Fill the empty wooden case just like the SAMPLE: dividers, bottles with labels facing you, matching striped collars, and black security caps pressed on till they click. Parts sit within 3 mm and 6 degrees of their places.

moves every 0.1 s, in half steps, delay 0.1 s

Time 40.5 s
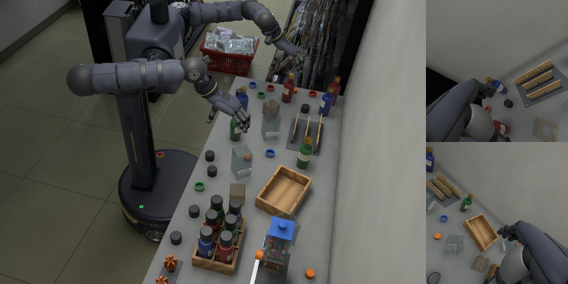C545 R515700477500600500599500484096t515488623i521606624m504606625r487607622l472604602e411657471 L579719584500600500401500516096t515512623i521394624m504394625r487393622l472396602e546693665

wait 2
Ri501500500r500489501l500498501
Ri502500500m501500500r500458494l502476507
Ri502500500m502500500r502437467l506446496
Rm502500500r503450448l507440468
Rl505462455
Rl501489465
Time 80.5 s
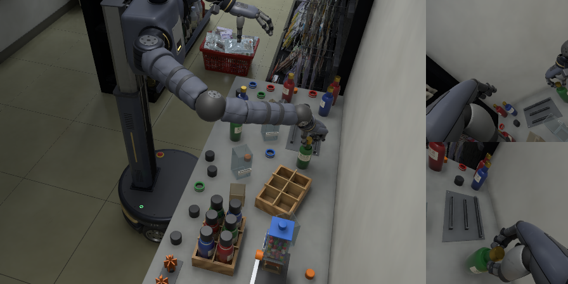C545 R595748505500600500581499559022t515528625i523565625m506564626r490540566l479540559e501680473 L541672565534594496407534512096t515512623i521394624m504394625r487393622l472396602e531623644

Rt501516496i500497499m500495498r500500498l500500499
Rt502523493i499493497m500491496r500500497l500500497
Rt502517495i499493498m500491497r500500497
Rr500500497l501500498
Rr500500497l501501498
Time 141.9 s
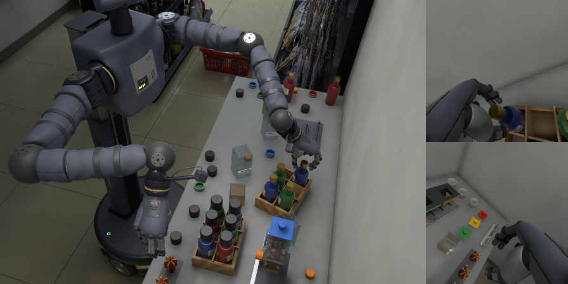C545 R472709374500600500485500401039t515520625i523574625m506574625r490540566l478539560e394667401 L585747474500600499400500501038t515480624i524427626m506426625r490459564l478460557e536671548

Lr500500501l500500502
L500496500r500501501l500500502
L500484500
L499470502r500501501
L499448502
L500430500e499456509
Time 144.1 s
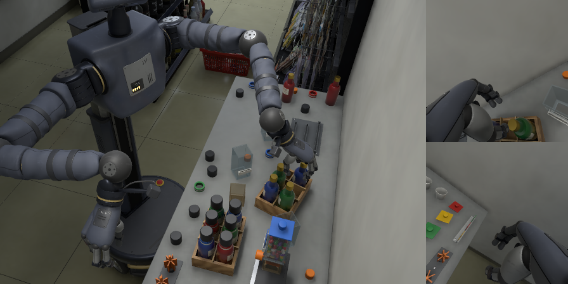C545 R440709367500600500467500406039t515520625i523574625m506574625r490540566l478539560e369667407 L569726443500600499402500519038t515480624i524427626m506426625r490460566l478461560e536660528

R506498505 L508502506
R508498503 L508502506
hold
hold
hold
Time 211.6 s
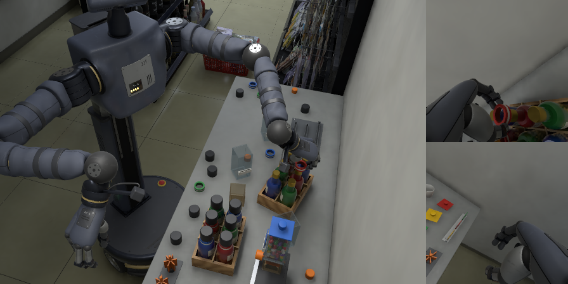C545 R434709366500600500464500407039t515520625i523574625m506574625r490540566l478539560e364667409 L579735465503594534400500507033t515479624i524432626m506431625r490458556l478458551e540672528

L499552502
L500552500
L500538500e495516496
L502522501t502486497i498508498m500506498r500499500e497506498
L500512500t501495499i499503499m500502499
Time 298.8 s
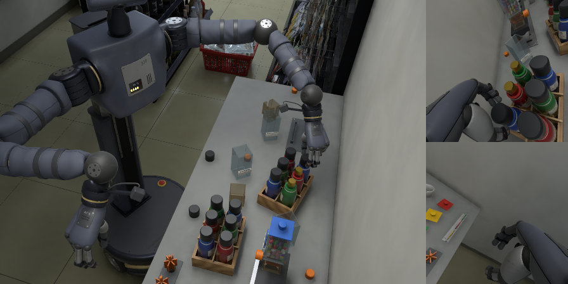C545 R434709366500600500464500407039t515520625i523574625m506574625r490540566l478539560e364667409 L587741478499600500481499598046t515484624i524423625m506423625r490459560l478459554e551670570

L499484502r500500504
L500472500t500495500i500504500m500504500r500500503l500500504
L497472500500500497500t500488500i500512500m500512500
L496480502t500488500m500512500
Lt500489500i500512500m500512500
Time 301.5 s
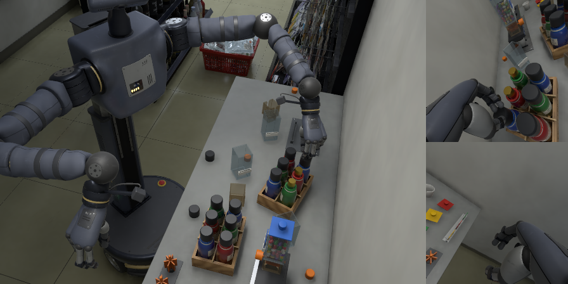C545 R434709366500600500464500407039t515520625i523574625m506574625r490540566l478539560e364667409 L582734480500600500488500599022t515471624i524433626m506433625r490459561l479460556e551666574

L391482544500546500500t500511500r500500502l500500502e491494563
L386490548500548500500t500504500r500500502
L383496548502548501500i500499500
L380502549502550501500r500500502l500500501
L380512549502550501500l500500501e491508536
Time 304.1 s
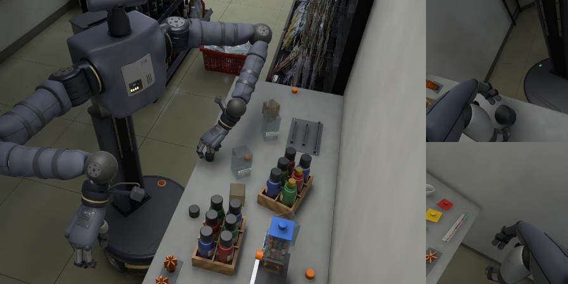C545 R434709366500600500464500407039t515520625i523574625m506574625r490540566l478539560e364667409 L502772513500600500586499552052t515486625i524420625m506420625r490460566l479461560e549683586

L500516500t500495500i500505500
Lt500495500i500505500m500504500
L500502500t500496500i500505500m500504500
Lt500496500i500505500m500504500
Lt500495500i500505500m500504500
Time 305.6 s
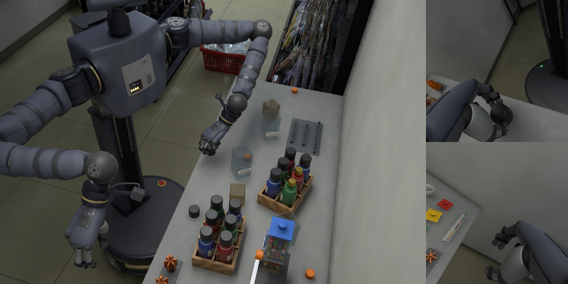C545 R434709366500600500464500407039t515520625i523574625m506574625r490540566l478539560e364667409 L503763513501600500585499553032t515477624i524430626m506431625r491460562l479461555e549680588

L538388476502482501500t502484496i499510497m500507497r500500497l500500498
L555398466502476501500t502482496m500508497l500500498
L568410458500470500500r499499498l500499498e495464506
L579426449500464500500e499466494
L590444442500460500500l500499499e503476482
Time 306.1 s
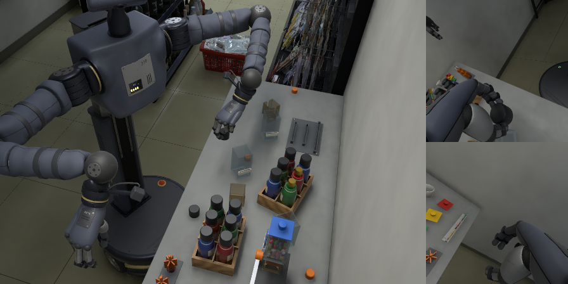C545 R434709366500600500464500407039t515520625i523574625m506574625r490540566l478539560e364667409 L517735504500600500571500570031t514477624i524431625m507431625r490460558l479460552e547668594

L598466438500456500500r500499499l500499499e506484472
L604484435500452500500e507486463
L606496434500452500500e509488454
L606500434498452499500r500498499e508490451
L604502435500452497500e507492446
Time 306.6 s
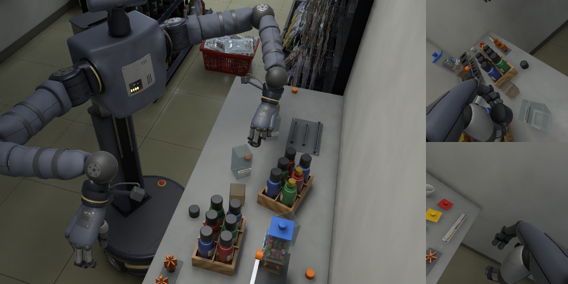C545 R434709366500600500464500407039t515520625i523574625m506574625r490540566l478539560e364667409 L545728486499600501535500594031t514477624i524431625m507431625r490459557l478459551e549663586

L604502435500454497500e506492438
L599504436500456497500e503492435
L591506443500458497500e501496434
L577508452500464497500e499500440
L559512464500472497500e498504452
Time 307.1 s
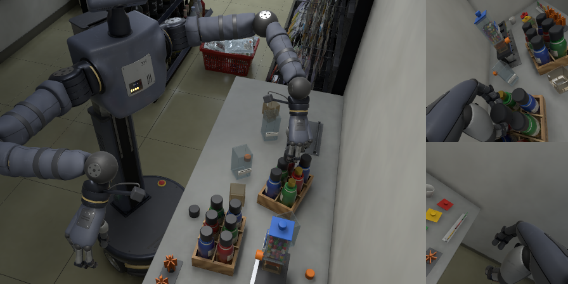C545 R434709366500600500464500407039t515520625i523574625m506574625r490540566l478539560e364667409 L571728469499600500493500600031t514477624i524431625m507431625r490457556l478459551e550662569

L537516477500482497500e498506469
L521514488498492499500e500506480
L510508497498496499500e500504493
L501504498
hold
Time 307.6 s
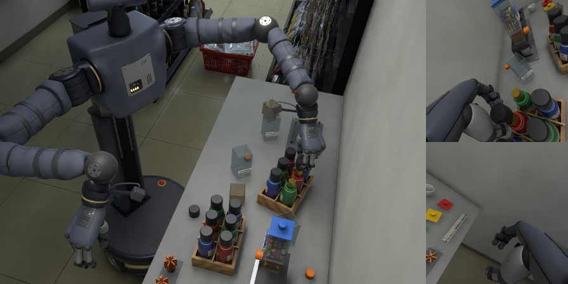C545 R434709366500600500464500407039t515520625i523574625m506574625r490540566l478539560e364667409 L579731465500600500481500598031t514477624i524431625m507431625r490457556l478459551e550663561

hold
L499500502
hold
L500508503
L498520506502500501500
L498530506
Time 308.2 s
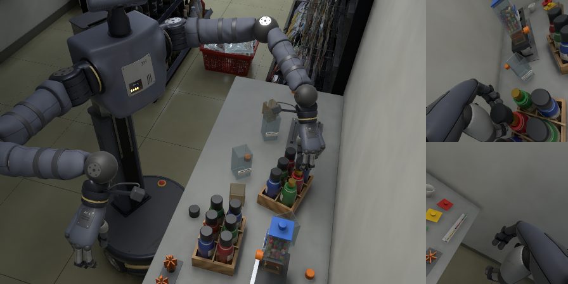C545 R434709366500600500464500407039t515520625i523574625m506574625r490540566l478539560e364667409 L579732465500600500481500598031t514477624i524431625m507431625r490457556l478459551e550663561

L500536503
L502534501
L500524500t503482496m499507498l500499500
L500512500t502491498i499505499m500504499
L499506502t499500500i500501500m501500500l500501500
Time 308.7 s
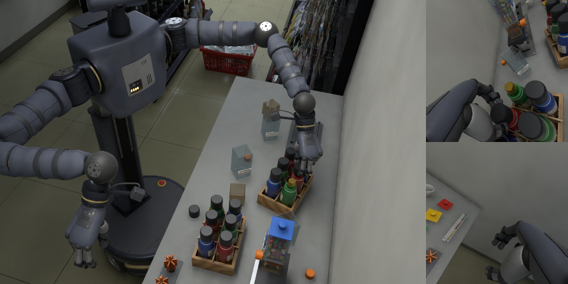C545 R434709366500600500464500407039t515520625i523574625m506574625r490540566l478539560e364667409 L579740465500600500481500598031t515477624i524431625m506431625r490457556l478459551e550668560

Lt499501500i500499500m500498500l500501500
L500502500t499502500i500497500m500497500
Lt500503500i500496500m500496500
Lt500506500i500493500m500494500r500501502l501500501
Lt501505500i500495500r500503503l501502503
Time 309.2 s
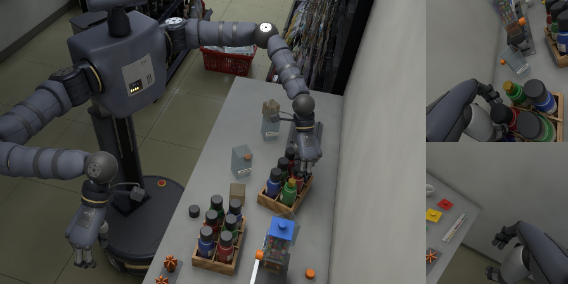C545 R434709366500600500464500407039t515520625i523574625m506574625r490540566l478539560e364667409 L579741465500600500481500598038t514480625i524427625m507428625r490457556l478459551e550668560

Lt501503500m500496500r500502506l501502505
Lt501500500r500501504l500501503
L500490500l500500502
L499474502r500500502l500499503e500482500
L499468502t500491500i499509500m500509500r500500505l501500504
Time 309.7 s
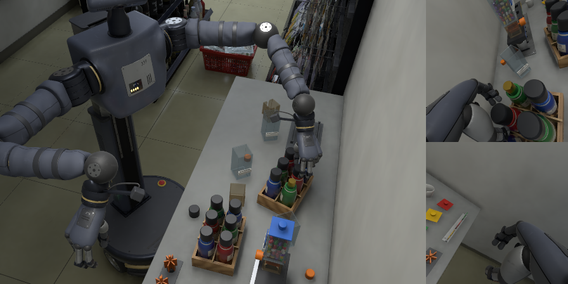C545 R434709366500600500464500407039t515520625i523574625m506574625r490540566l478539560e364667409 L579741465500600500481500598047t515484625i524422626m507422625r490460562l478461556e550668560

L498474503t500487500i499512500m500512500r500500504
L498486503t500488500i500513500m499512500
Lt500489500i500509500m499511500
Lt500496500i500506500m500505500
Lt500496500i500504500m500505500
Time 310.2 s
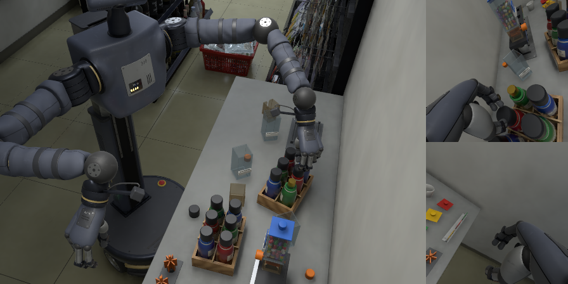C545 R434709366500600500464500407039t515520625i523574625m506574625r490540566l478539560e364667409 L578735466500600500481500598019t515470625i524437626m506436625r490460566l479461559e550665561

L500502500t500497499i500503499m500502499
L499506502t500491497i499505498m500505498r500500498l500500499
L500514500t500499500i500501500m500501500r499500500l500500501
L500522500i500499501r500500501l500500501
L500526500m500498501r500500501
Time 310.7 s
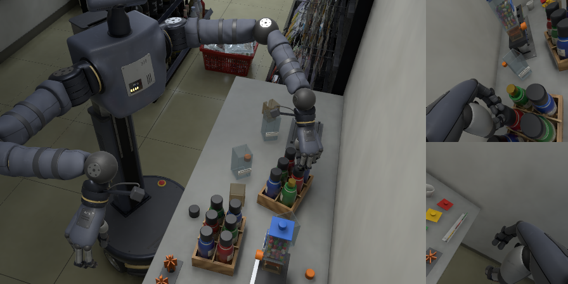C545 R434709366500600500464500407039t515520625i523574625m506574625r490540566l478539560e364667409 L578737466500600500481500598005t515463623i523443624m506442624r490460565l479461559e550665561

L500536503t499503501i501497501
L500540503502502501500l500500499
L502542504t499503501i501496501
L502544504t499504501i501495501m500498501
hold
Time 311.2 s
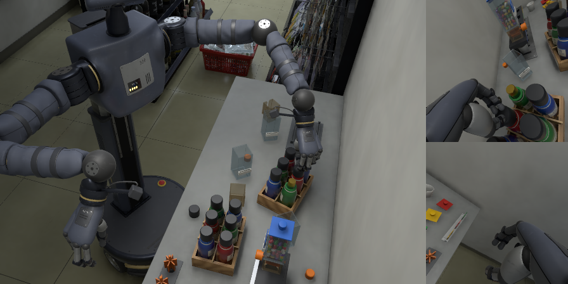C545 R433708367501600500464500407039t515520625i523574625m506574625r490540566l478539560e364667409 L578737465501600498481502598006t516464624i523443625m506442625r490460566l479461560e550667561

hold
Lt499505502m501497502
L502544504i501496502
L502532504t499506502
L502508504i501495502e499490502
L494492501504502501500t498516501i500486500m500487501
L481482496501504498500t499525500i501476499m500477500
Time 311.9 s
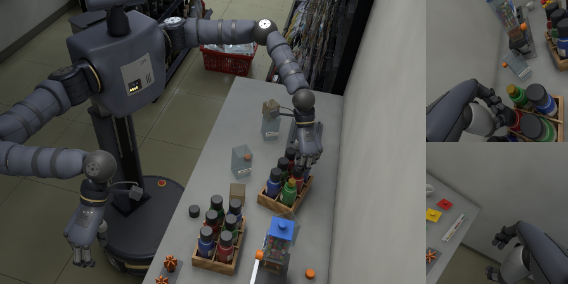C545 R433709367500600500464500407039t515520625i523574625m506574625r490540566l478539560e364667409 L578737466500600499481501598009t515465624i524441626m507440626r490460566l479461559e550666561

L453474490498512499500t500518499i499475498m499475498
L417476484500520500500t501509499i499489499m499489499
L395484478500526500500i499500500m500499499
L387496472500528500500i500505501m500504501e496484482
L382502471502530501500m500503500e493480472
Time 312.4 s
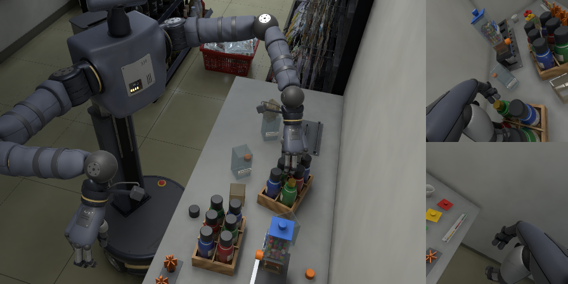C545 R434709367500600500464500407039t515520625i523574625m506574625r490540566l478539560e364667409 L562732462501600500495500600055t515487624i523417625m506417625r490460566l479461559e549661561

L381500473502530501500t500499500e492484467
L381500473499530502500e492490464
L381500473499530502500
L383500474500530500500
L383502474500530500500
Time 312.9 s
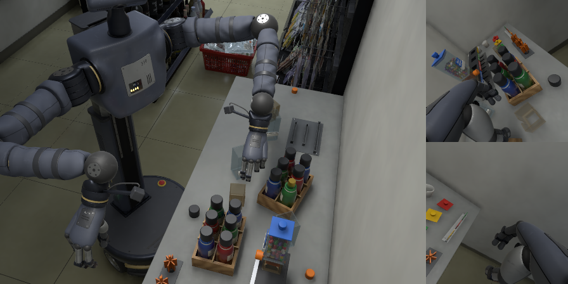C545 R434709367500600500464500407039t515520625i523574625m506574625r490540566l478539560e364667409 L529732454501600500524500597052t515487624i524420626m506420625r490460566l479461559e547657552

L387508475502528501500e481500441
L396520476500526503500e477504436
L408544480499522502500e479520440
L420574484500520500500e479538440
L438592487500516500500e478550442
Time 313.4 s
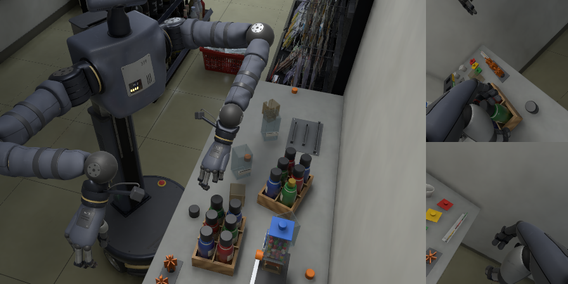C545 R434709366500600500464500407039t515520625i523574625m506574625r490540566l478539560e364667409 L499737448501600500548499588052t515487624i524420626m506420625r490460566l479461559e542659536

L458598489499510502500e485562459
L475590494499506502500e492574477
Re500502500 L488576499e497572490
L494554501498502499500e498558499
L497534500e501540506
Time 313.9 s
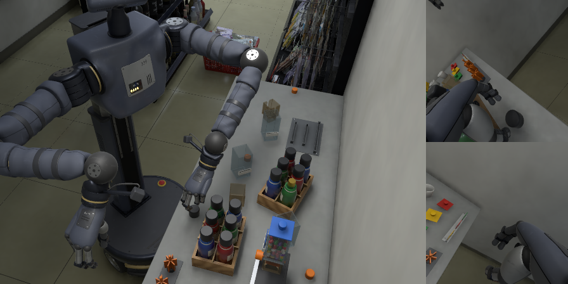C545 R434709366500600500464500407039t515520625i523574625m506574625r490540566l478539560e364667409 L488761445500600501556499583052t515487624i524420626m506420625r490460566l479461559e538676525

L500518500e501526506
Le500510503
L500502500
hold
hold
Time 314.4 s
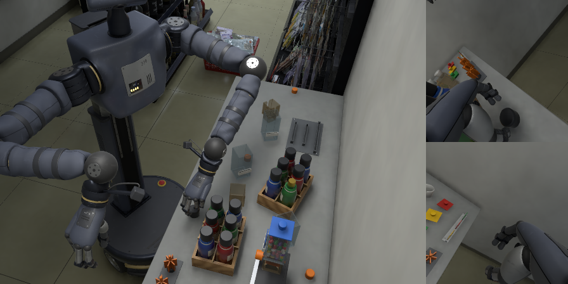C545 R434709366500600500464500407039t515520625i523574625m506574625r490540566l478539560e364667409 L488766445501600500556500583052t515487624i524420626m506420625r490460566l479461559e538682526

L502512501
L502524501
L500534503
L502534504t500496500i500504500m500504500
L500526503t500495500i500505500m500505500
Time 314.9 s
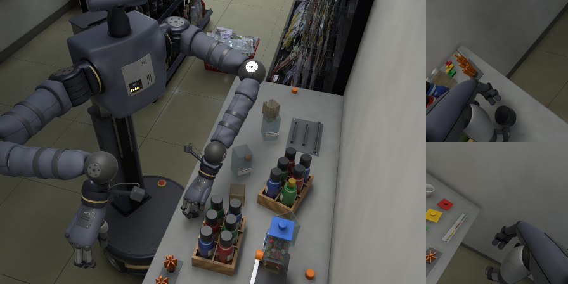C545 R434709366500600500464500407039t515520625i523574625m506574625r490540566l478539560e364667409 L488772446501600500556500583051t515487624i524420626m506420625r490460566l479461559e537686526

L500516500i500505500
L500506500t500496500i500506500m500504500
Lt500496500i500506500m500504500
Lt500496500i500506500m500504500
Lt500496500i500506499m500504500
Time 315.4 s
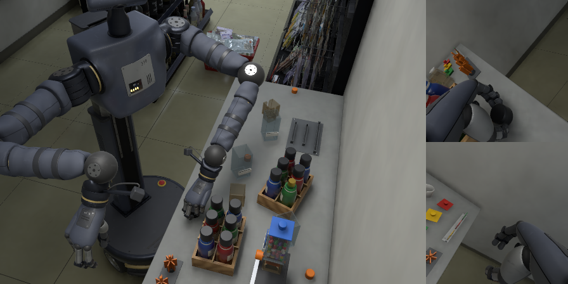C545 R434709366500600500464500407039t515520625i523574625m506574625r490540566l478539560e364667409 L488775446501600500556500583037t515480624i524429626m506428625r490460566l479461559e537688526

Lt500501500i500501499m500504500
Lm500504500
Lm500504500
Lt501492499i500503500m500501500
L500496500t501487498i500505500m500502499r500500497l501500497
